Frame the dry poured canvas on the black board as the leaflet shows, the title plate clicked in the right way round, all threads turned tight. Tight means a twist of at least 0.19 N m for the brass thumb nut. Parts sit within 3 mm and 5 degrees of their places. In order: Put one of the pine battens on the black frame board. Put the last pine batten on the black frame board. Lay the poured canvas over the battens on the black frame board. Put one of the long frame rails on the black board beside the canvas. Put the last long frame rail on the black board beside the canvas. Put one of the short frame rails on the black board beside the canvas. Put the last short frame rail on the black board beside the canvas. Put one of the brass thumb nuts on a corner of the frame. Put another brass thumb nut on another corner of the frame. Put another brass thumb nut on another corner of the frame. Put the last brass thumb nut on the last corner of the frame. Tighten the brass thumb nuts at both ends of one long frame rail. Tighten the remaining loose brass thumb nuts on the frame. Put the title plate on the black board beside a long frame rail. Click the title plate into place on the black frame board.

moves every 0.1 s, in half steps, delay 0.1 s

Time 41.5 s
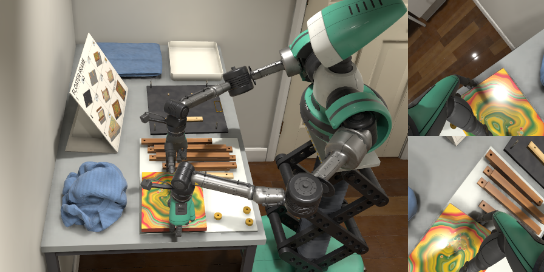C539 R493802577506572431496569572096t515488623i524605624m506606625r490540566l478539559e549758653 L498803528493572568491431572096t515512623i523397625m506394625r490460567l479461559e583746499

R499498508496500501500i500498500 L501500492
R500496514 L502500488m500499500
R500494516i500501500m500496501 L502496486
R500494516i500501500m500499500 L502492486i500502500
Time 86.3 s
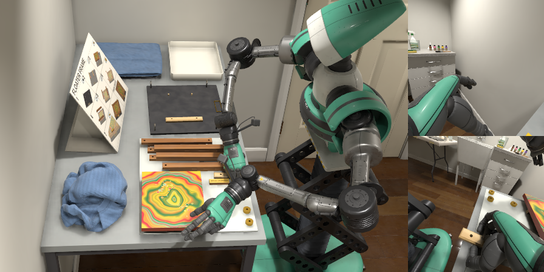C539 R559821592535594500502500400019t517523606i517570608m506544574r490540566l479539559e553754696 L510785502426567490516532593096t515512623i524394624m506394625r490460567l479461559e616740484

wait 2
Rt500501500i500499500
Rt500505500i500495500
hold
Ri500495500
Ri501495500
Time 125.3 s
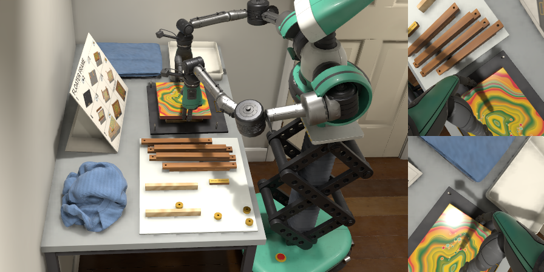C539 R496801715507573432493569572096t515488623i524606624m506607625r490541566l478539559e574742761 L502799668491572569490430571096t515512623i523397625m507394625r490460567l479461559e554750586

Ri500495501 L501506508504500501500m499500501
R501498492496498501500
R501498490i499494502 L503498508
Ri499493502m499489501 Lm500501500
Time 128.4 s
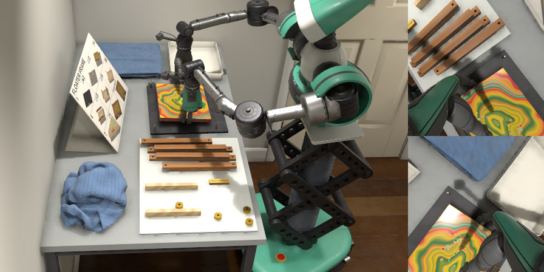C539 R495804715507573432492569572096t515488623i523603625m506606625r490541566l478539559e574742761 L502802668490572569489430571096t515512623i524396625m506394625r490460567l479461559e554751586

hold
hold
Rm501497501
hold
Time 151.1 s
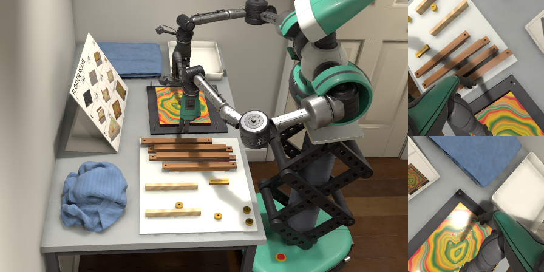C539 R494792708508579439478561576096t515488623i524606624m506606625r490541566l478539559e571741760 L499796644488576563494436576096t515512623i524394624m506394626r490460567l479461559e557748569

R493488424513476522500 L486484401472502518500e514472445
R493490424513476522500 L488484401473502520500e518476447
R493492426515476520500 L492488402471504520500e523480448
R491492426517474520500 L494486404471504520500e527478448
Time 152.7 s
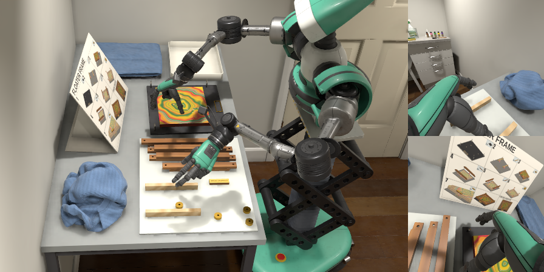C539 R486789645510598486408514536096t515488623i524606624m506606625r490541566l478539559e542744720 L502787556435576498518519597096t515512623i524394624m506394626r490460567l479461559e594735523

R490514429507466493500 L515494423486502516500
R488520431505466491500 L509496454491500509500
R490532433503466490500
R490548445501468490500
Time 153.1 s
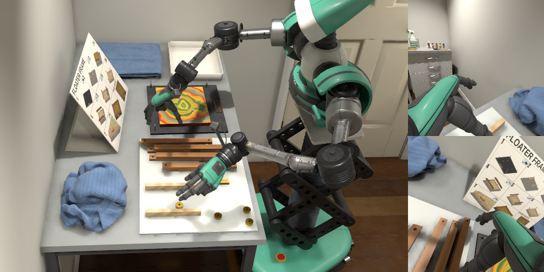C539 R484792631517598495403518515096t515488623i524606624m506606625r490541566l478539559e538742706 L505785540427568491517530594096t515512623i524394624m506394626r490460567l479461559e607735518

R492560461499472492500
R497560478499482496500
R501550492498492498500 L500498500
R502528500
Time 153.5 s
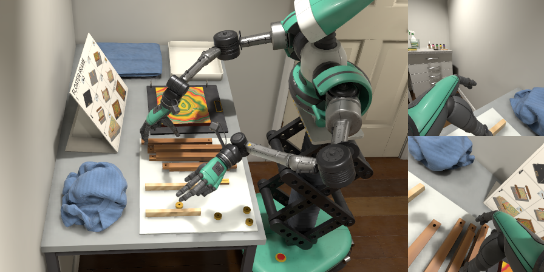C539 R482802621525597501404525493096t515488623i524606624m506606625r490541566l478539559e539747695 L505785540427568491516531594096t515512623i524394624m506394626r490460567l479461559e607735518

R500510502
hold
R500500502
hold
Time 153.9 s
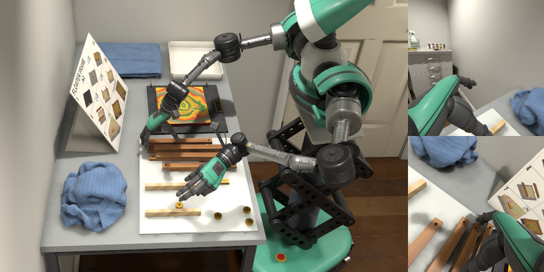C539 R483808620526597500404525491096t515488623i524606624m506606625r490541566l478539559e540749695 L505785540427568491516531594096t515512623i524394624m506394626r490460567l479461559e607735518

hold
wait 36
R500502502502500500500
R501504506504500499500
R503506506
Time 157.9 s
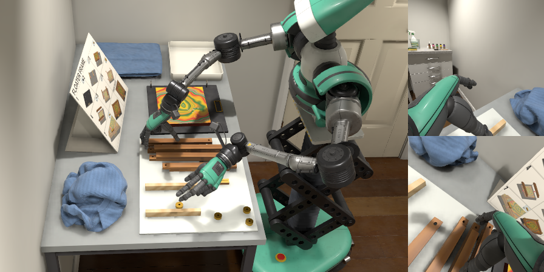C539 R483808621526597501404526491096t515488623i524606624m506606625r490541566l478539559e540749695 L505785540427568491516531594096t515512623i524394624m506394626r490460567l479461559e607735518

R503508504
R500508500
hold
hold
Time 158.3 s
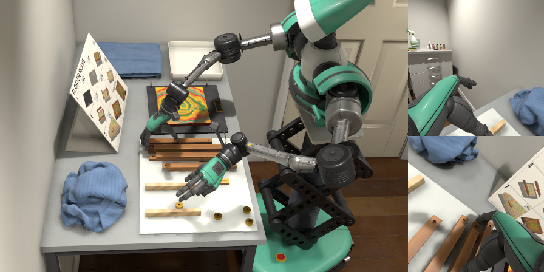C539 R483810621526597502404526491096t515488623i524606624m506606625r490541566l478539559e540749695 L505785540427568491516531594096t515512623i524394624m506394626r490460567l479461559e607735518

hold
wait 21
R512500502e497494508
R523500503
R529498504
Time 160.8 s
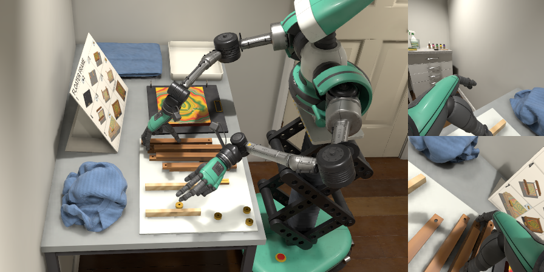C539 R484810621526597502404526491096t515488623i524606624m506606625r490541566l478539559e540749696 L505785540427568491516531594096t515512623i524394624m506394626r490460567l479461559e607735518

R535500503
R535500503
R537500503
R537500503
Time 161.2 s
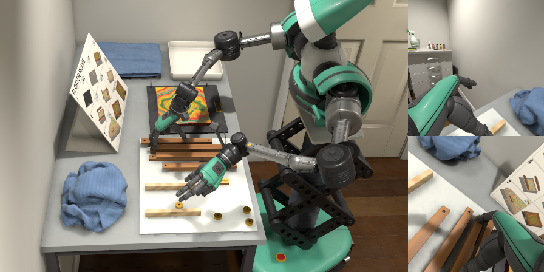C539 R491810622525597502404525491096t515488623i524606624m506607625r490541566l478539559e540750701 L505785540427568491516531594096t515512623i524394624m506394626r490460567l479461559e607735518

R535500503
R531500504
R525500502
R514500502
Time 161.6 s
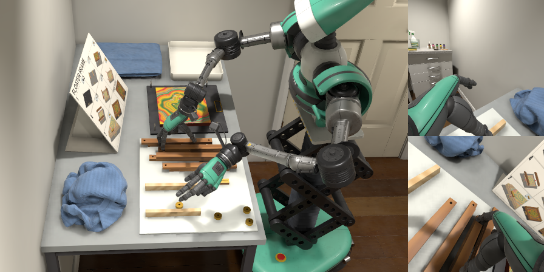C539 R498810623525597502404525491096t515488623i524606624m506607625r490541566l478539559e540751704 L505785540427568491516531594096t515512623i524394624m506394626r490460567l479461559e607735518

hold
Ri500499500
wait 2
Ri500499501
hold
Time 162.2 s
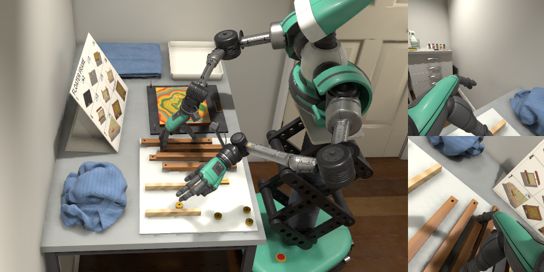C539 R499810623526597502404526491096t515488623i524606624m506607625r490541566l478539559e540751705 L505785540427568491516531594096t515512623i524394624m506394626r490460567l479461559e607735518

hold
Ri500499500
hold
hold
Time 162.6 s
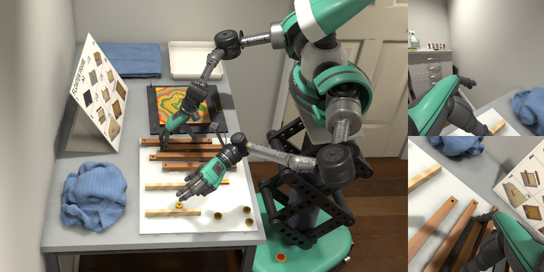C539 R499810623526597502404526491096t515488623i523606624m506607625r490541566l478539559e540751705 L505785540427568491516531594096t515512623i524394624m506394626r490460567l479461559e607735518

hold
hold
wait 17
R508488503500492502500
R515476508500484502500
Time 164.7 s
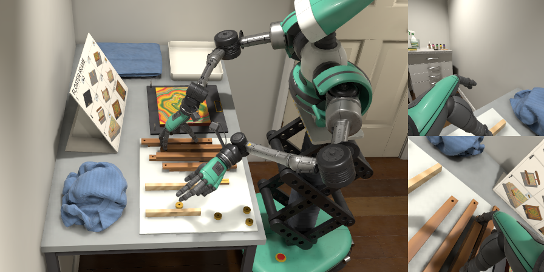C539 R500810623526597502404526491096t515488623i523605624m506606625r490541566l478539559e540751705 L505785540427568491516531594096t515512623i524394624m506394626r490460567l479461559e607735518

R518480510501474504500e500486528
R518490510499468506500e500488530
R517494508497466505500
R517496508497466505500
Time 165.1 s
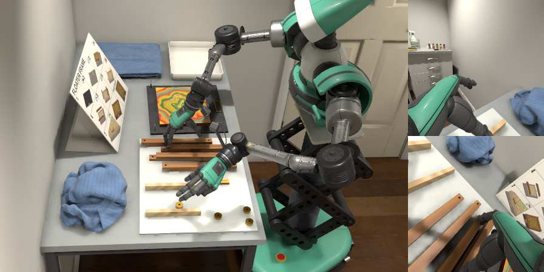C539 R503806625522597506406522474096t515488623i523605624m506606625r490541566l478539559e541749711 L505785540427568491516531594096t515512623i524394624m506394626r490460567l479461559e607735518

R515498508499466504500
R515500508499468504500
R515498508497468505500
R515498508497466505500
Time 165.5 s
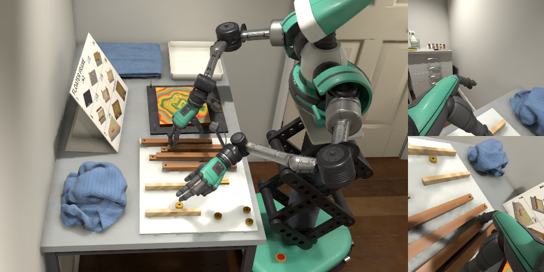C539 R507806627515598510416518448096t515488623i524605624m506606625r490541566l478539559e542749717 L505785540427568491516531594096t515512623i524394624m506394626r490460567l479461559e607735518

R515498508497466505500
R515500508497466505500
R515500506494466503500
R513498508494466503500e508492525
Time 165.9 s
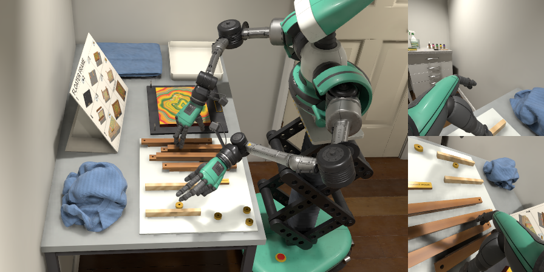C539 R509806628510599510430514430096t515488623i524605624m506606625r490541566l478539559e544749723 L505785540427568491516531594096t515512623i524394624m506394626r490460567l479461559e607735518

R513498508494468503500
R515500508496468503500
R515500508496466503500
R513500508494466503500
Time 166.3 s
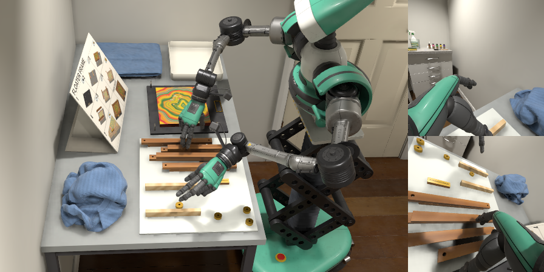C539 R513806630505600509452510413096t515488623i524605624m506606625r490541566l478539559e545748728 L505785540427568491516531594096t515512623i524394624m506394626r490460567l479461559e607735518

R513500508494466501500
R515500508494466501500
R516502510494468501500
R516502510494466501500
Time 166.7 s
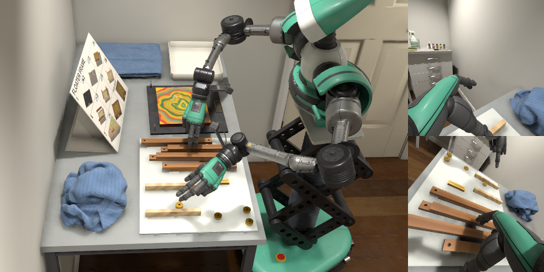C539 R516806632501600505476505403096t515488623i524605624m506606625r490541566l478539559e547748731 L505785540427568491516531594096t515512623i524394624m506394626r490460567l479461559e607735518

R516502510494466501500
R516504510494468501500
R516512510496472499500
R513516508498476498500e502504502
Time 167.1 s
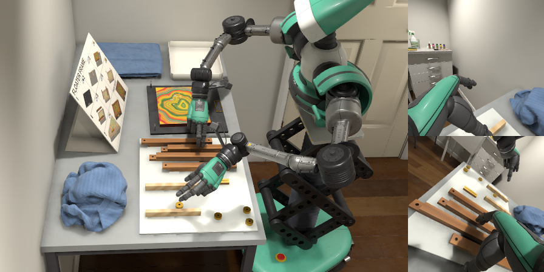C539 R519807634500600500501500400096t515488623i524605624m506606625r490541566l478539559e549750734 L505785540427568491516531594096t515512623i524394624m506394626r490460567l479461559e607735518

R509510505498486500500
hold
hold
hold
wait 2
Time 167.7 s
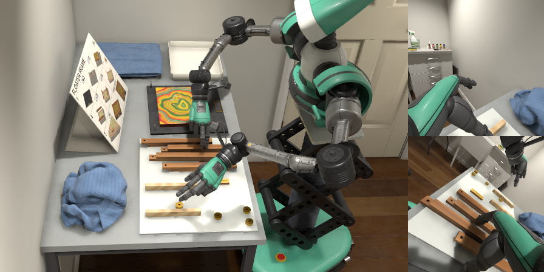C539 R520809634500600499509499400096t515488623i524605624m506606625r490541566l478539559e549750734 L505785540427568491516531594096t515512623i524394624m506394626r490460567l479461559e607735518

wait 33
R502502500
R502506500502500498500
R504510501
R502512500
R500512500
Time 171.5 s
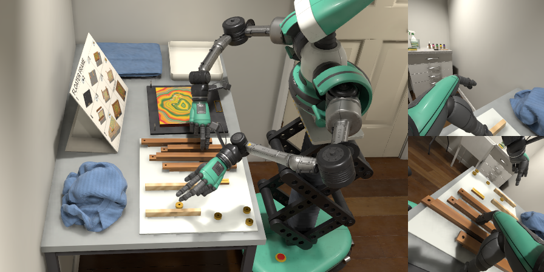C539 R521810635501600500509500400096t515488623i524605624m506606625r490541566l478539559e549751734 L505785540427568491516531594096t515512623i524394624m506394626r490460567l479461559e607735518

R500510500
R500510500
R500510500
R500508500
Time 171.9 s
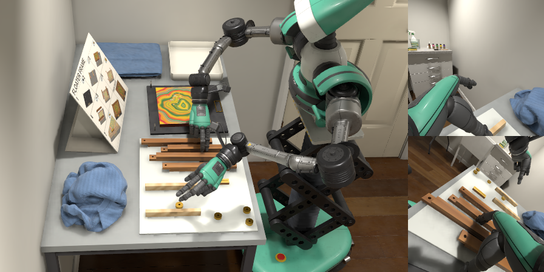C539 R521813634501600500509500400096t515488623i524605624m506606625r490541566l478539559e550752733 L505785540427568491516531594096t515512623i524394624m506394626r490460567l479461559e607735518

hold
hold
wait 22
R501500506
R499500510
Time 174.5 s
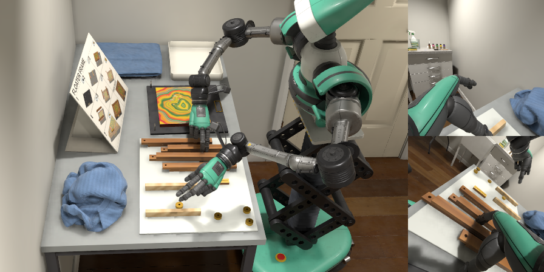C539 R521814634501600500509500400096t515488623i524605624m506606625r490541566l478539559e550752733 L505785540427568491516531594096t515512623i524394624m506394626r490460567l479461559e607735518

R500500512
R500500512
hold
hold
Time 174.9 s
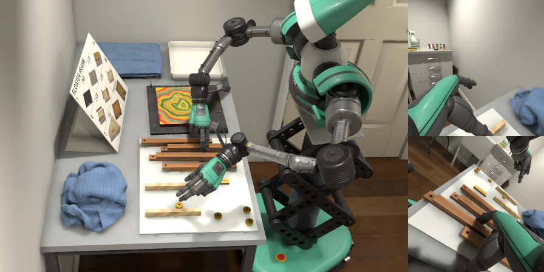C539 R521814637501600500509500400096t515488623i524606624m506606625r490541566l478539559e551752735 L505785540427568491516531594096t515512623i524394624m506394626r490460567l479461559e607735518

hold
hold
hold
hold
Ri500498500
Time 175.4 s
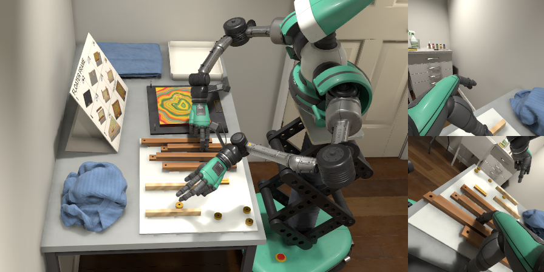C539 R521814637501600500509500400096t515488623i524606624m506606625r490541566l478539559e551752735 L505785540427568491516531594096t515512623i524394624m506394626r490460567l479461559e607735518

Ri500496501
Ri500495501
Ri500495502
Ri500494502
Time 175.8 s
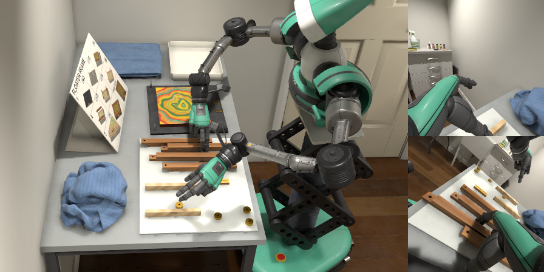C539 R521814637501600500509500400096t515488623i524604624m506606625r490541566l478539559e551752735 L505785540427568491516531594096t515512623i524394624m506394626r490460567l479461559e607735518

Ri500494502
Ri500494501
Ri500495501
hold
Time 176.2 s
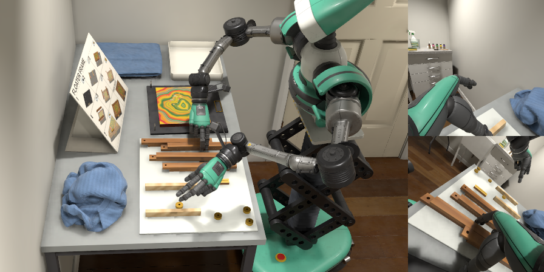C539 R521814637501600500509500400096t515488623i524597626m506606625r490541566l478539559e551752735 L505785540427568491516531594096t515512623i524394624m506394626r490460567l479461559e607735518

Ri499496501
hold
Ri499498501
hold
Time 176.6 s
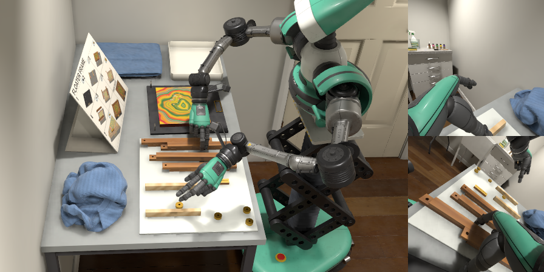C539 R521814637501600500509500400096t515488623i523595627m506606625r490541566l478539559e551752735 L505785540427568491516531594096t515512623i524394624m506394626r490460567l479461559e607735518

Ri500501500
Ri500501499
Ri500502499
Ri501506498
Ri501509498
